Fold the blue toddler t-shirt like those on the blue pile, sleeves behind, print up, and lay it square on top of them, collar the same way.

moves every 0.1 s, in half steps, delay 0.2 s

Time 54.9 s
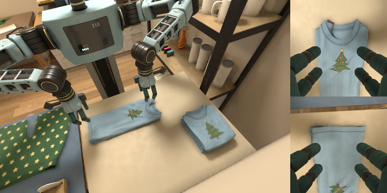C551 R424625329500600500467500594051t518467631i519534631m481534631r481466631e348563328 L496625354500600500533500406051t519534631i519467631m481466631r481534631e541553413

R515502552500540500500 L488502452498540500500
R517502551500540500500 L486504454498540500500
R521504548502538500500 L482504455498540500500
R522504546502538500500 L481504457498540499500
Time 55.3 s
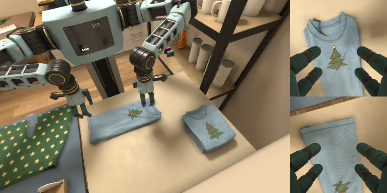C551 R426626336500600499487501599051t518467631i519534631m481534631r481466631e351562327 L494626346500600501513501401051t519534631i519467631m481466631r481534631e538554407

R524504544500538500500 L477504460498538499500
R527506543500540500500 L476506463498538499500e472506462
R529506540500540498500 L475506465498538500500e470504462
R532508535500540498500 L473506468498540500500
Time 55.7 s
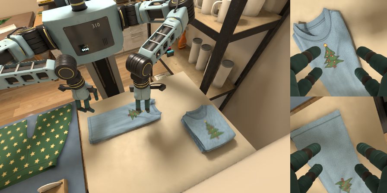C551 R429626344500600500508500600051t518467631i519534631m481534631r481466631e356562325 L492626339500600500491500400051t519534631i519467631m481466631r481534631e534555400

R531508533500538498500 L470508471500540500500
R534508528502538500500 L468508473500540500500
R534508528502538500500 L467508475498538500500
R535510524500538500500 L468508479498538500500
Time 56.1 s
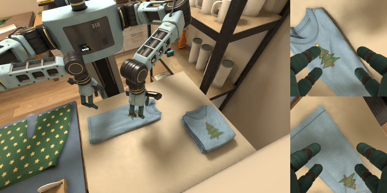C551 R434628349500600499530501595051t518467631i519534631m481534631r481466631e364562323 L487628333500600500470500405051t519534631i519467631m481466631r481534631e529556395

R537510522500538498500 L468510481498538500500
R538512519500540498500 L467512486498538500500
R537512517500540498500 L466512488498540500500
R536512513500540500500 L466512490500540500500
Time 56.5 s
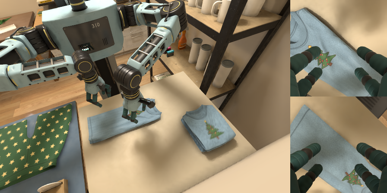C551 R440629353500600500549500587051t518467631i519534631m481534631r481466631e371562323 L482629329500600500451500413051t519534631i519467631m481466631r481534631e525558391

R536514511500538500500e539502500 L465512492500540500500
R535514509500538500500e545486505 L466514496500538500500
R536516513502536500500e561398528 L467514500498538500500
R534514510502536500500e590310576 L469514502498538500500
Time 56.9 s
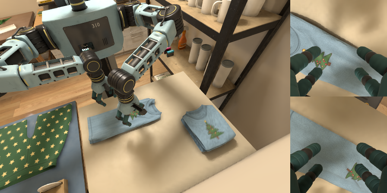C551 R446631355500600500567500574051t518467631i519534631m481534631r481466631e379563322 L477631327500600500433500426051t519534631i519467631m481466631r481534631e521560387

R532514496500538498500e596300601 L470514504498538500500
R531512484496542499500e588340610 L473516507498538500500
R531512477495544497500r500501500e577396600 L473518509500538500500
R530514480497542497500e569434585 L471518509500538500500
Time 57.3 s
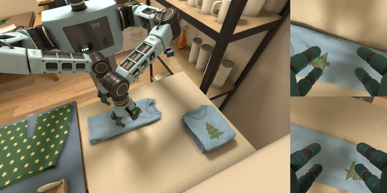C551 R451635358499600502580500560051t518467631i519534631m481534631r481466631e391542330 L472634327500600500419500442051t519534631i519467631m481466631r481534631e519561385

R529514482497540497500e562458571 L474518511500538500500
R521510486500528498500e545478548 L482512509500528500500
R513506493500516498500e525490527 L489508507
Re511498512
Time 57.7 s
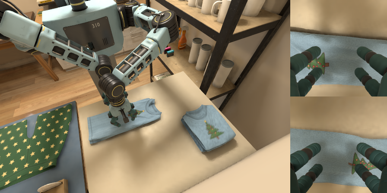C551 R456637354500600500592500540051t518467631i519534631m481534631r481466631e403528345 L468637328500600500408500460051t519534631i519467631m481466631r481534631e517563384

R500500500
hold
hold
R499520502 L499520502
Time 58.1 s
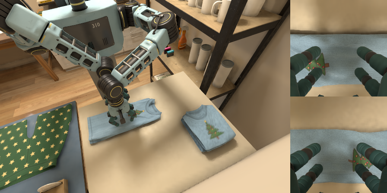C551 R458638353500600500594500534051t518467631i519534631m481534631r481467631e406526349 L467638328500600500406500466051t519534631i519467631m481466631r481534631e516564383

R499540502 L499542504
R500558500 L499558504
R500564500e545532507 L499564502
R500562500 L499562502
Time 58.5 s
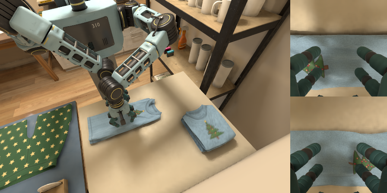C551 R458641353500600500594500534051t518467631i519534631m481534631r481467631e408528349 L467642329500600500406500466051t519534631i519467631m481466631r481534631e516565383

R498554500 L499554502
R498544500 L497544505
R498536500 L499536504
R498528500 L499528502
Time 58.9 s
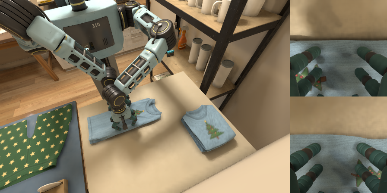C551 R458651353500600500594500534051t518467631i519534631m481534631r481467631e414532349 L467651329500600501406500466051t519534631i519467631m481466631r481534631e515570382

R500520500 L499520502
R499512502 L499514502
R498506500
hold
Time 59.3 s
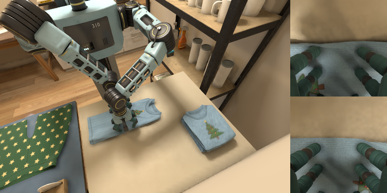C551 R458656353500600500594500534051t518467631i519534631m481534631r481467631e417536350 L467656329500600500406500466051t519534631i519467631m481466631r481534631e514573382

Li500500501m500501501
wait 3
Rt500505500i500495501m500495501r500505500 Lt500495500i500505500m500505500r500495500
R499504502i500495500m500495500
Rt500505500r500505500 Lt500495500i500505500m500505500
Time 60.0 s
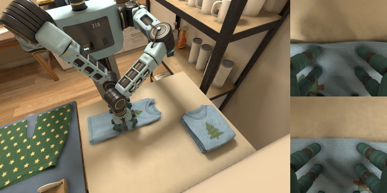C551 R458656353501600500594499534051t518467631i519534631m481534631r481467631e418536350 L467656329500600500406500466050t519534631i519467631m481466631r481534631e514573382

Rt500505500i500495500m500495500r500505500 Lt500495500i500505500m500505500r500495500
Rt500505500i500495500m500495500r500505500 Lt500495500i500505500m500505500r500495500
Rt500505500i500495500r500505500 Lt500495500i500505500m500505500r500495500
Rt500506500i500495500m500495500r500506500 Lt500495500i500505500m500505500r500495500
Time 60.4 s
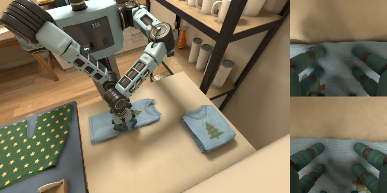C551 R458656353501600500594499534040t518473631i519529631m481530631r481471631e418536350 L466656329500600500406500466039t519528631i519472631m481470631r481529631e514573382

Rt500505500i500495500m500495500r500506500 Lt500495500i500505500m500505500r500495500
Rt500506500i500495500r500506500 Lt500495500i500505500m500505500r500495500
Rt500506500i500495500m500495500r500506500 Lt500495500i500505500m500505500r500495500
Rt500506500i500495500m500495500r500506500 Lt500495500i500505500m500505500r500495500
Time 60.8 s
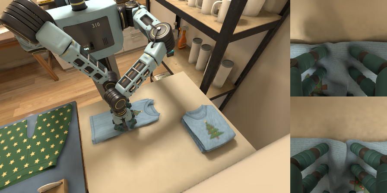C551 R458656353501600500594499534029t518479631i519524631m481527631r481477631e418536350 L466656329500600500406500466029t519522631i519477631m481474631r481523631e514573382

Rt500506500i500495500r500505500 Lt500495500i500505500m500505500r500495500
Rt500506500i500495500m500501500r500505500 Lt500495500i500506500m500505500r500495500
Rt500506500i500495500r500505500 Lt500495500i500506500m500505500r500495500
Rt500506500i500495500r500505500 Lt500495500i500506500m500505500r500495500
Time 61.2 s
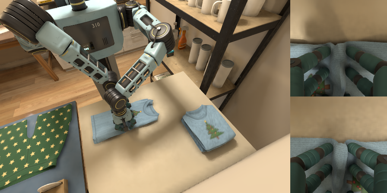C551 R458656353501600500594499534018t518486631i519519631m481523631r481483631e418536350 L466656329500600500406500466019t519517631i519482631m481478631r481518631e514573382

Rt500506500i500494500r500505500 Lt500495500i500506500m500505500r500495500
Rt500506500i500494500r500505500 Lt500495500i500506500m500505500r500495500
Rt500506500i500494500r500505500 Lt500495500i500507499m500505500r500495500
R500504500t500507499i500493499r500505500 Lt500494500i500507499m500505500r500495500
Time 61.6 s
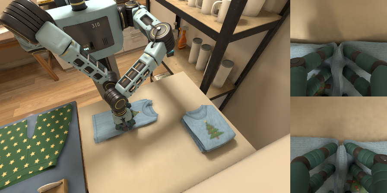C551 R458656353501600500594499534008t518492632i519516632m481524631r481488631e418536350 L466656329500600500406500466010t519512631i519486632m481483631r481513631e514573382

Rt500503499i500497499r500505500 Lt500494500i500505499m500506500r500495500
Rr500505500 Lt500499499i500503499m500506500r500495500
Rr500505500 L500506502500500500500m500506500r500494500
Rr500506500 Lm500507499r500494499
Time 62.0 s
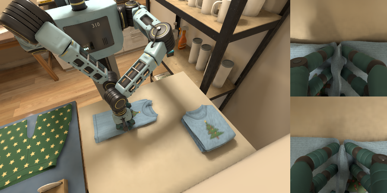C551 R458656353501600500594499533005t518494632i519516633m481525631r481493631e418536350 L466656329500600500406500466006t519509632i519487633m481486632r481509632e514573382

Rr500504500 Lm500503499r500493499
Rt500513493i500480491m500483495r500516490 Lt500493497i500512495m500512495r500489495
Rt500523486i500465480m500467486r500529478 Lt500482491i500528484m500528484r500473483
Rt500530479i500456468m500458476r500536467 Lt500473483i500540471m500541470r500462469
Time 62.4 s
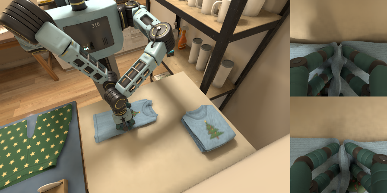C551 R458656353501600500594499533005t518494632i519516632m481525631r481497632e418536349 L466656329500600500406500466007t519511631i519488632m481487633r481508633e514573382

Lt500472481i500542467m500543466r500460465
Rr500534469 Lt500472482i500541468m500543467
L500504500r500460466
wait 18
R498498500 L500500502
R498492500 L500494502
R498486500 L500488500
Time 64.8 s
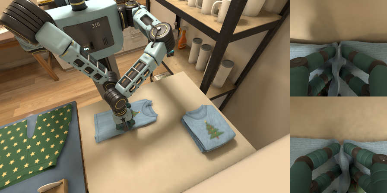C551 R458656353501600500594499533002t518496631i519514631m481519629r481500629e418536349 L466656329500600500406500466002t519508630i519490631m481488632r481506631e514573382

R499480502 L498480500
R499470502 L499470502
R499462502 L499460502
R499454502 L498452500
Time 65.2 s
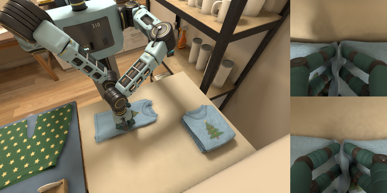C551 R458654353500600500594500534002t519496631i519514631m481519629r481500630e417535350 L467654329500600500406500466002t519508630i519490631m481488632r481506631e515572382

R499448502 L498448500
R499444502 L500444500
R499440504 L500440500
R497436503 L498436500
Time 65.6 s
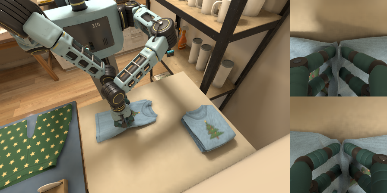C551 R458647353501600500594499533002t519496631i519514631m481519629r481500630e413531350 L467647329500600500406500466002t519508630i519490631m481488632r481506631e516569383

R497434503 L499432502
R499432502 L499432502
R499430502 L499430502
R499430502 L500432500e500464506
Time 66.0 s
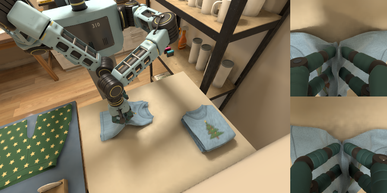C551 R458637353501600500594499534002t519496631i519514631m481519629r481500630e407525351 L467637329500600500406500466002t519508630i519490631m481488632r481506631e517564384

R499430502 L500430500
R500430502 L498430500
R499432502 L499430502
R499434502 L499432502
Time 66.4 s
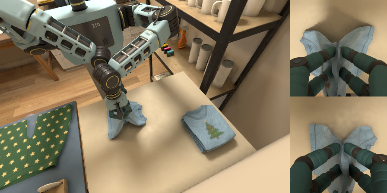C551 R458626353501600500594499534002t519496631i519514631m481519629r481500630e401520352 L467626329500600500406500466002t519508630i519490631m481488632r481506631e517558385

R499436502 L500434502
R499438502 L499438502
R500440502 L499442502
R500446502 L498446500
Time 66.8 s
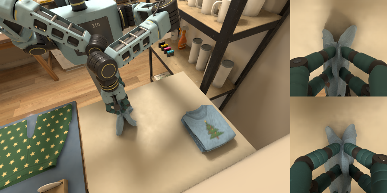C551 R458615353501600500594499534002t518496631i519514631m481519629r481500630e395517353 L467615329500600500406500466002t519508630i519490631m481488632r481506631e517554386

R500450502 L499450502
R498458500 L499456502
R499464502 L499464502
R499476502 L499476502
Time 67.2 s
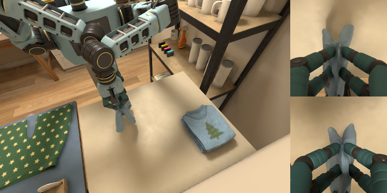C551 R458607353501600500594499534002t518496631i519514631m481519629r481500630e391515354 L467607329500600500406500466002t519508630i519490631m481488632r481506631e517550387

R499486502
hold
hold
hold
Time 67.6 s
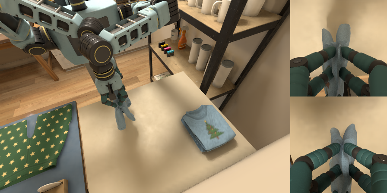C551 R458603353500600500594499534002t518496631i519514631m481519629r481500630e389514355 L467603329500600500406500466002t519508630i519490631m481488632r481506631e516548387

hold
hold
hold
hold
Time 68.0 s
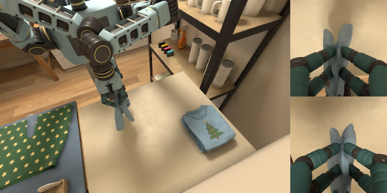C551 R458603353500600500594500534002t518496631i519514631m481519629r481500630e389514355 L467603329500600500406500466002t519508630i519490631m481488632r481506631e516548387

hold
hold
hold
hold
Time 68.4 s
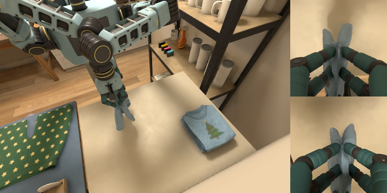C551 R458603353500600500594500534002t518496631i519514631m481519629r481500630e389514355 L467603329500600500406500466002t519508630i519490631m481488632r481506631e516548387

hold
hold
hold
hold
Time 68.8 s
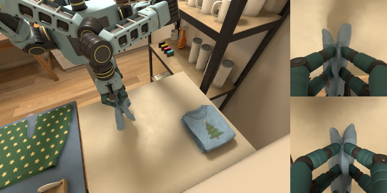C551 R458603353500600500594500534002t518496631i519514631m481519629r481500630e389514355 L467603329500600500406500466002t519508630i519490631m481488632r481506631e516548387

hold
hold
hold
hold
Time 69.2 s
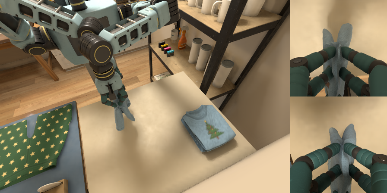C551 R458603353500600500594500534002t518496631i519514631m481519629r481500630e389514355 L467603329500600500406500466002t519508630i519490631m481488632r481506631e516548387

hold
R499498502500496500500 L503498503500496500500
R499496502498492500500 L505496505500492500500
R499496502498488500500 L508496506500488500500
R497494503500484500500 L510494508500484500500
R497494503500482500500 L513494509500482500500
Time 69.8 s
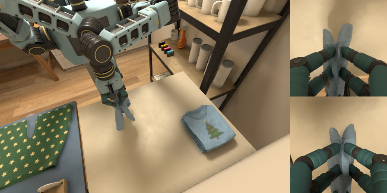C551 R458603353500600500594500535002t518496631i519514631m481519629r481500630e389514355 L467603329500600500406500465002t519508630i519490631m481488632r481506631e516548387

R497494503500480500500 L515494511500480500500
R497494503500478500500 L516494513500478500500
R497492503500476500500 L516492514500476500500
R497492503500474500500 L516492514500474500500
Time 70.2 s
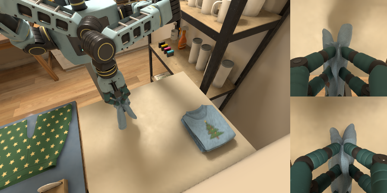C551 R458602353500600500590500544002t519496631i519514631m481519629r481500630e388514354 L469602330500600500410500456002t519508630i519490631m481488632r481506631e518548389

R497492503500472500500 L516492514500472500500
R497492503500470500500 L519492516500470500500
R498492500500470500500 L519490518500470500500
R498490500500468500500 L520490520500468500500
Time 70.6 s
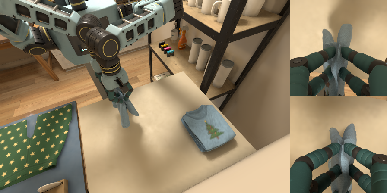C551 R457601353500600500583500555002t519496631i519514631m481519629r481500630e387515352 L472601332500600500417500445002t518508630i519490631m481488632r481506631e521547391

R498490500500468500500 L520490520500468500500
R498490500500466500500 L520490520500466500500
R500490498500466500500 L520490522500466500500
R500490498498464500500 L518490522500466500500e514486521
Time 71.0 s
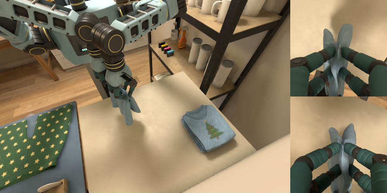C551 R457600353500600500573500569002t519496631i519514631m481518629r481500630e386516350 L475600335500600500427499431002t518508630i519490631m481488632r481506631e524546394

R500490498498464500500 L519490524502464500500
R500490498500464500500t499528480 L519490524502464500500
R501490498500464500500 L519490524502464500500
R501492498500464500500 L517490525500464500500
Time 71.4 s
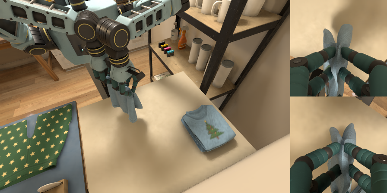C551 R457598353500600500558500581001t520496631i519514631m481518629r481500629e385517349 L478598338500600499441499419002t518508630i519490631m481488632r481506631e526544398

R503490495500464500500 L517490525500464500500
R503490495500464500500 L517490525500464500500
R503490495500464500500 L515490525502464500500
R503490495500464500500 L515490525502464500500
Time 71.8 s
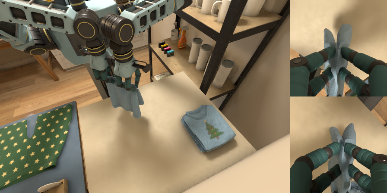C551 R458597352500600500541500591001t520496631i519514631m481518629r481500629e385519346 L481597341500600499458499409002t518508630i519490631m481488632r481506631e529542401

R505490497500464500500 L513490526500464500500
R505490497500466500500 L513490526500464500500
R507490496498466500500 L511490526500466500500
R507492494498468500500 L510490524502468500500
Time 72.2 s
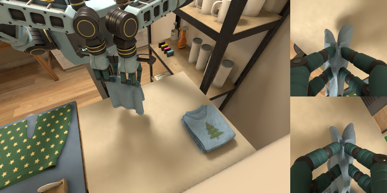C551 R458595351500600500523500597001t520497631i519514631m481518629r481500629e385521344 L484595345500600500477500403002t518508630i519490631m481488632r481506631e531541405

R507492496500468500500 L508490525502468500500
R507492494500470500500 L508492523500470500500
R507492494500470498500 L507492521500470500500
R507492496500470498500 L505492521500472500500
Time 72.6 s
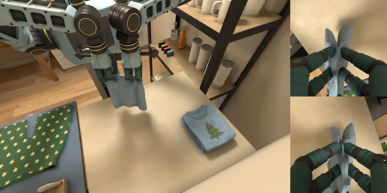C551 R460594350500600500505500600001t520497631i519514631m481518629r481500629e386522343 L486594349500600500495500400002t518508630i519490631m481488632r481506631e533540409

R505492497500472500500 L505492519500472500500
R505492497500474500500 L505494519502474500500
R505494497500476500500 L504494517502476500500e502490514
R508494498500478500500 L504494515500478500500
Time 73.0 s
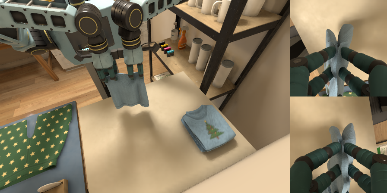C551 R461593349500600500489500599001t520497631i519514631m481518629r481500629e386524342 L487593352500600499511499401002t518508630i519490631m481488632r481506631e535540412

R506494499500480500500 L502494516500480500500
R506494499500482500500 L502494514500482500500
R504494499500484498500 L501494512500484500500
hold
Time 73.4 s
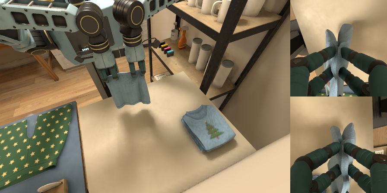C551 R463592348500600500477500597001t520497631i519513631m481518629r481500629e387525341 L488592354500600500523500403002t518508630i519490631m481488632r481506631e535538415

hold
hold
hold
hold
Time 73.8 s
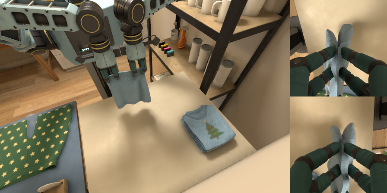C551 R463591348500600500471500596001t520497631i519513631m481518629r481500629e388525341 L488592356499600499529500404002t518508630i519490631m481488632r481506631e536538416

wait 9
B505507502
B513517505
B519524507
B517522506
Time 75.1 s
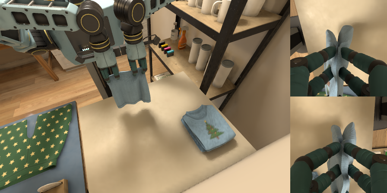C551 R465591348501600500470500595001t520497631i519513631m481518629r481500629e389525340 L489591356500600500530500405002t518508630i519490631m481488632r481506631e537538416

B510513504
hold
B500500500
B500501500
